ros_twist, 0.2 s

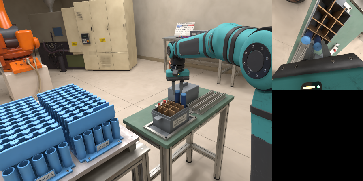R 436 -523 140, 0 -1 -100, 93 37 0, 26. Camera 211 358 536, 43 -82 -38, -90 -44 -8

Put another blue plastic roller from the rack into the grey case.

twist: {linear: {x: -0.002, y: -0.003, z: -0.006}, angular: {x: 0.00, y: 0.00, z: 0.00}}
gripper: {position: 0.000}
